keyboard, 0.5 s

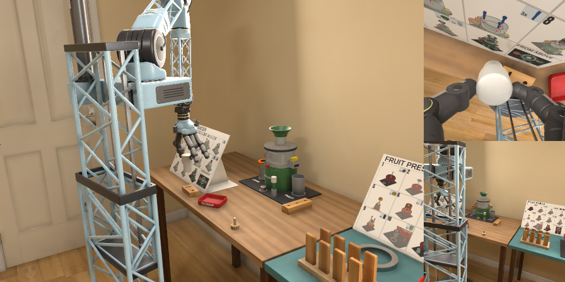R -148 536 1800, 2 100 -1, 73 -2 -68, 44, tips 0 -35 176, 30 108 170, 0 32 178, -30 98 175. Camera 707, -1 25 97, 100 5 0

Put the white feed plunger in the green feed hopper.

> d84 r112 s11 e1 x15
